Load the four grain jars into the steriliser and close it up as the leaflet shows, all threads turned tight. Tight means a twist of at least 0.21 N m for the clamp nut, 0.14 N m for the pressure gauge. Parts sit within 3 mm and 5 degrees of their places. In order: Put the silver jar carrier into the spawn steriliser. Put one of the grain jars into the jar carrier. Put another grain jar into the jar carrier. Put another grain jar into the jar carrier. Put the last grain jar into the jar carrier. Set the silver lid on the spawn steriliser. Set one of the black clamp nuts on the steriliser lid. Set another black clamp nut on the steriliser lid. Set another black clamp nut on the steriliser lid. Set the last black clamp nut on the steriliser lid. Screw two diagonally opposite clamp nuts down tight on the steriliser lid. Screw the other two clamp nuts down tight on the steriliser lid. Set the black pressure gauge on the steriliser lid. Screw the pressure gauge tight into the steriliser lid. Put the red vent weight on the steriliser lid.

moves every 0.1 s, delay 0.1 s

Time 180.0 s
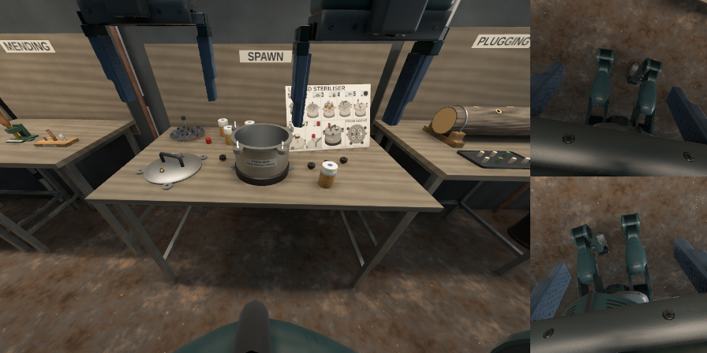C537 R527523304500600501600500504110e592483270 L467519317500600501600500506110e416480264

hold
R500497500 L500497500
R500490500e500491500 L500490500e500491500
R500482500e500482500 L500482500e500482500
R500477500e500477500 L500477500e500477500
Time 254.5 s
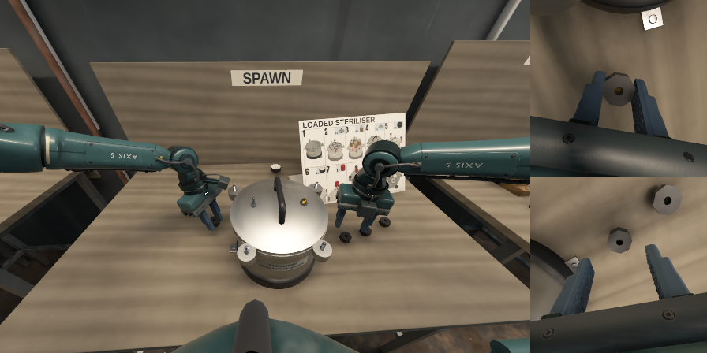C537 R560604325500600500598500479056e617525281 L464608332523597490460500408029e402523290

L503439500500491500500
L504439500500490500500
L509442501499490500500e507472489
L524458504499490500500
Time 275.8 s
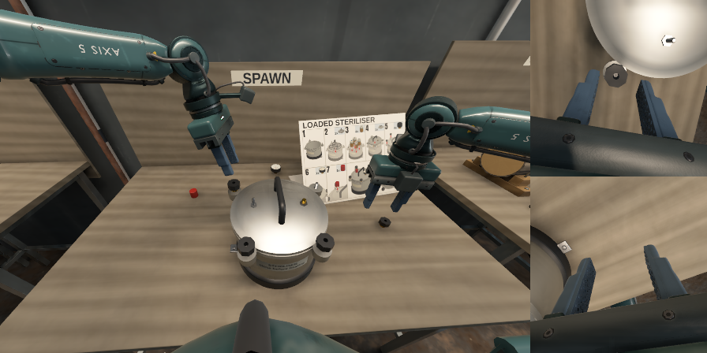C537 R574584325499600500597501478053e626528269 L482562335526597498491500400041e413502286

R543528529500524499500
R538533526500524499503
R527534518501521499500
R515531511501517500500
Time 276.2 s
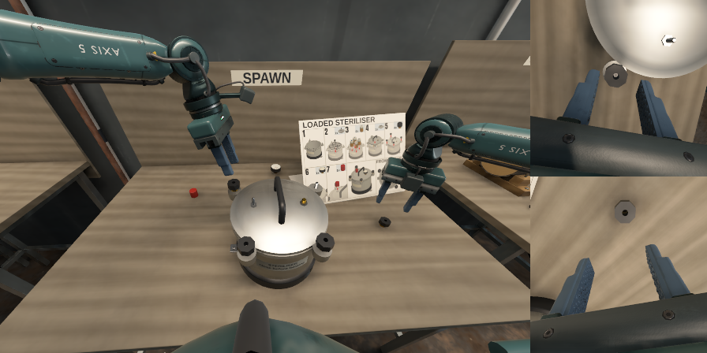C537 R593596336500600499584500446056e627532270 L482562335526597498491500400041e413501286

R505519505501509500500
R501507502500503500500
hold
R499500500
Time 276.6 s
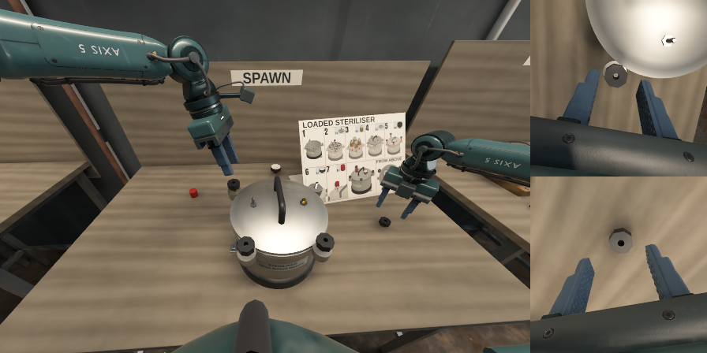C537 R597604339500600500574500433056e626535271 L482562335526597498491500400041e413501286

hold
hold
R501511500500501500496
R502522499501502500493
R503527499501502500500
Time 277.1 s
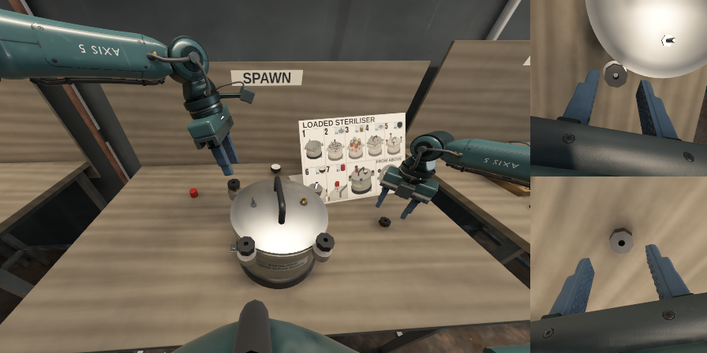C537 R597606339500600500574500433053e626535272 L482562335526597498491500400041e413501286

R502524500
R501522500500501499500e497503506
R500520500e497500505
R500512500500500500500e498502504
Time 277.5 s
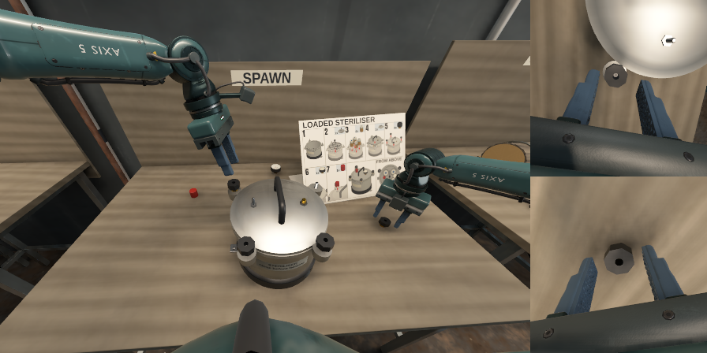C537 R598617339500600500573500431049e626538273 L482562335526597498491500400041e413501286

R500504500500500501497
hold
R500500500500500500500
hold
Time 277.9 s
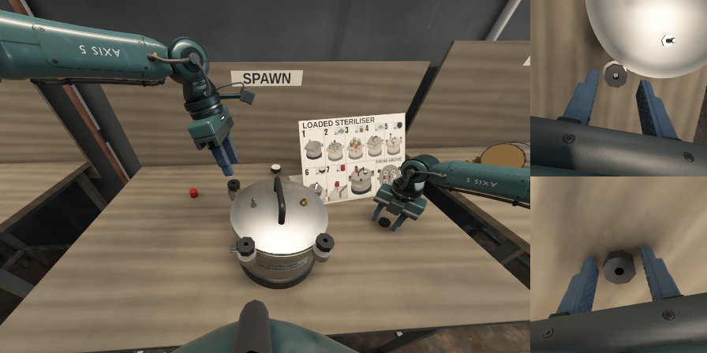C537 R598620339500600500573500431046e625539273 L482562335526597498491500400041e413502286

hold
R500500500500500500460
R500500500500500500460
R500500500500500500463
hold
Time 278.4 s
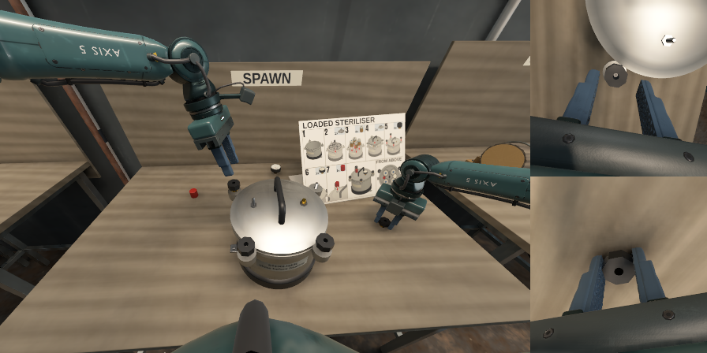C537 R598620339500600500573500431029e625539274 L482562335526597498491500400041e413502286

hold
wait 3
R500484500
R498468500500501500500
R490453500500502500500
